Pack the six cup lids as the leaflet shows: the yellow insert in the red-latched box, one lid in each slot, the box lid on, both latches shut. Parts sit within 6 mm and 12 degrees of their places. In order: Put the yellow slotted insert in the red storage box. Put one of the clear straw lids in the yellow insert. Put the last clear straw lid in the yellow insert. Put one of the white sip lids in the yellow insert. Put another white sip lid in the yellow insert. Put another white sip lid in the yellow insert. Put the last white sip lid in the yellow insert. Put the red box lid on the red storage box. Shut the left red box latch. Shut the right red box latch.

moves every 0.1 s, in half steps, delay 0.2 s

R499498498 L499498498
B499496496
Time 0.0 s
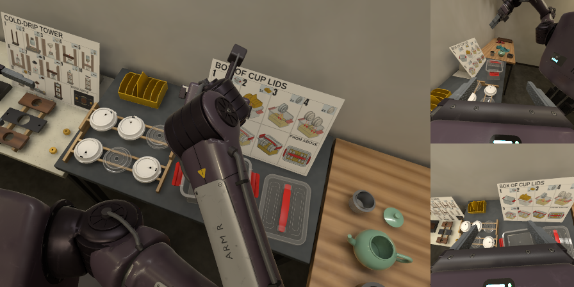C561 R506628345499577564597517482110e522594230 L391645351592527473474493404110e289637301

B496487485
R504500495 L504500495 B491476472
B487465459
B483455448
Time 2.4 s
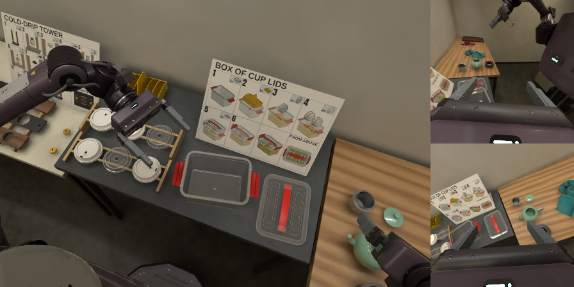C561 R585628273525577558581517444110e553594160 L482646324573527438437493423110e368637320

R504534528502494499500 L476518568495464516460
R503546542502488499500 L469528595495450524460
R499556556501482497500 L460536609495444528460
R495562565503476496500 L458542613493440529464
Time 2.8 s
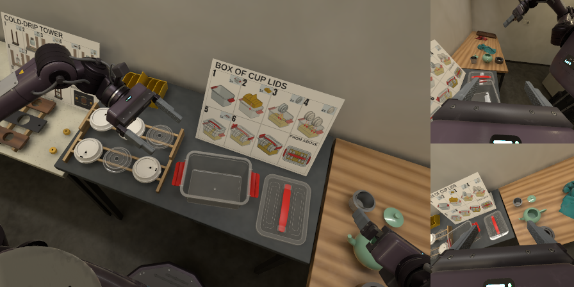C561 R586636279522577560584517448110e559595164 L478650339583536457461484409086e363636316

R486562570504468495500 L457546616493438529500
R477558570506462494500 L456550614495440528500
R467554569506456494500 L456554609495442528500
R460552568506452494500 L453558609495442528500
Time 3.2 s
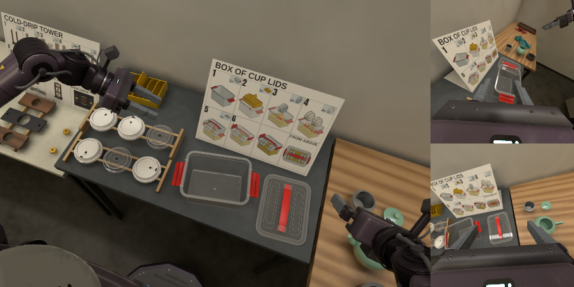C561 R583649294509575565594515469110e571598174 L469660365584553494509476403050e359634313

R454546569506446494500 L454562606495444528500
R449544569506442494500 L454564602495444528500
R446542567508442493500 L453566600495444528500
R444538563508440493500 L452570598494446526500
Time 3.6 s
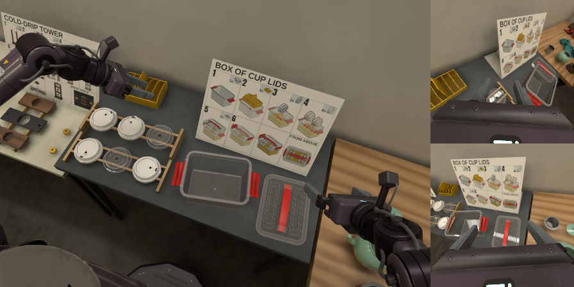C561 R573661310485573567599511510110e584610188 L458674389567570525553478418050e363635316

R441534558507438492500 L454570594496448525500
R437530556507438492500 L455572592496448525500
R440526549506442494500e499566617 L456570584496450525500
R447520541504450495500e497522598 L458566576497456523500
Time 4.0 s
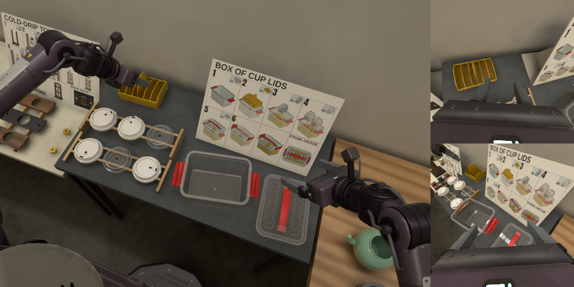C561 R561669324459571558584504554110e590637212 L448690411538582543584488447050e374638324

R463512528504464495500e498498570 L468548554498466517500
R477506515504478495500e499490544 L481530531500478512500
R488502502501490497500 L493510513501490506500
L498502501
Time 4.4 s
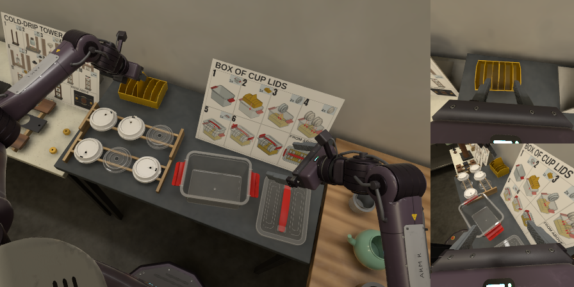C561 R553673332446571546565500576110e590639227 L440701424515587547596499471050e386639329

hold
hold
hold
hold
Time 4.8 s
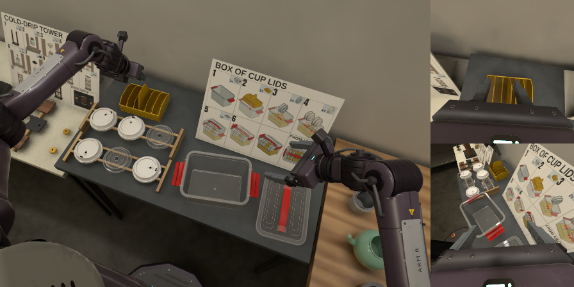C561 R552673332446571545564500577110e590639228 L440702424514587548596500472050e387639330

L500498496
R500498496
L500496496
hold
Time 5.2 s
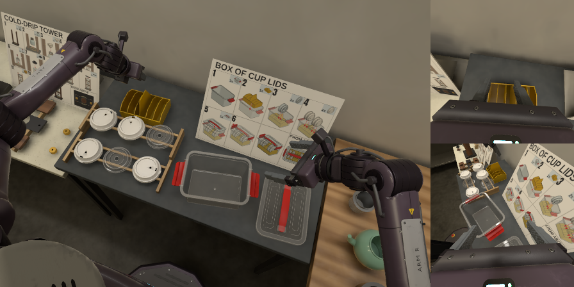C561 R552673332446571545564500577110e590639227 L440702424514587548596500472050e387640330

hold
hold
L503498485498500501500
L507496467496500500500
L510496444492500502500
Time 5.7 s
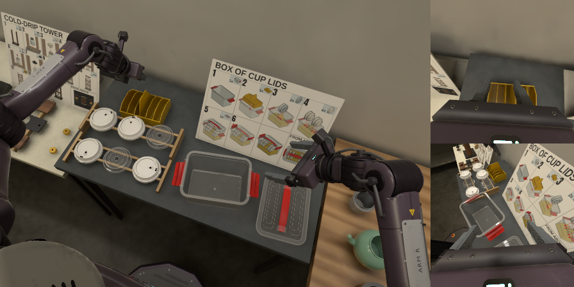C561 R552673332446571545564500577110e590639227 L441702423514587547596500472050e386639330

L515496428489500504497
L517504431490500503500
L515516446490500503500
L512534473494500501489
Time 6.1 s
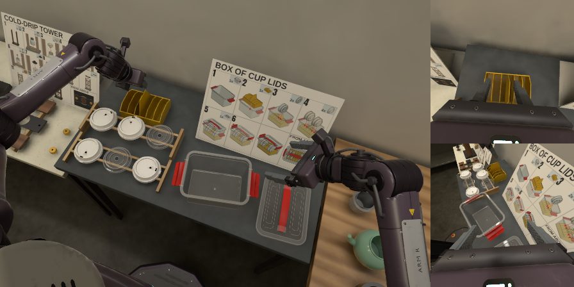C561 R552673331446571545564500577110e590639227 L443701412512590543596500472050e383640328

L509546500497500499487
L505550513
L503542514
L503528510
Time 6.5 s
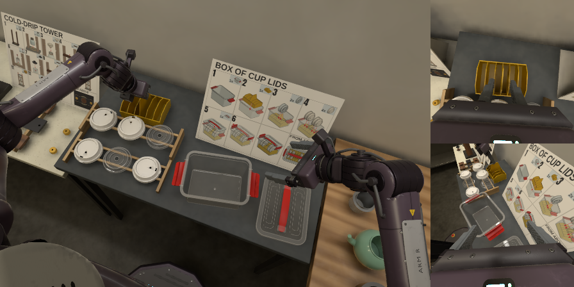C561 R552673332446571545564500577110e590639227 L446710408511591539596500472034e386643328

L500516504500500500466
L500506500
hold
hold
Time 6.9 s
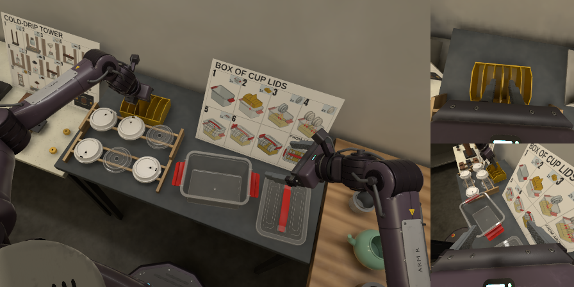C561 R552673332446571545564500577110e590639227 L447716410511592539596500472014e388645329

L499496498
L500488500
L500476500
L501452502
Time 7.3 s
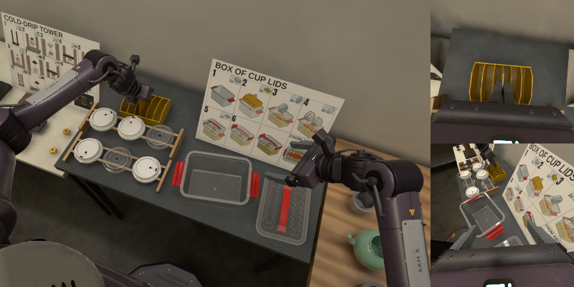C561 R552673332446571545564500577110e590639227 L447716410511592539596500472003e388645329

L501428502
L501412497
L502406487
L510408465e495456507
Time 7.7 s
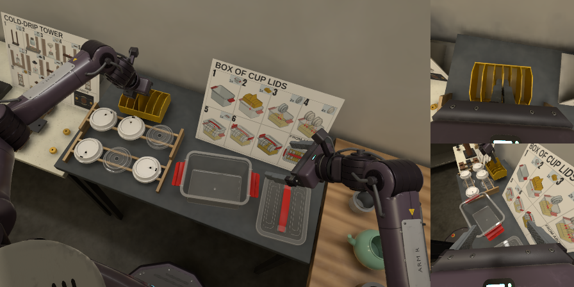C561 R552673332446571545564500577110e590639227 L447702411511592539596500472003e388640330

L514420439e480448502
L520440413e473446497
L529460397e475446496
L543476393e495444503
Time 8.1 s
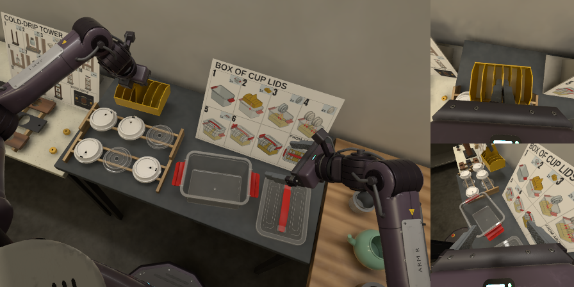C561 R552673332446571545564500577110e590639227 L450686402511591539596500472003e383629330

Re499496507 L559488396498498501500e518444508
L574496403498494501500e545440516
L585500411498494501500e571438520
L590498415500494500500e587428516
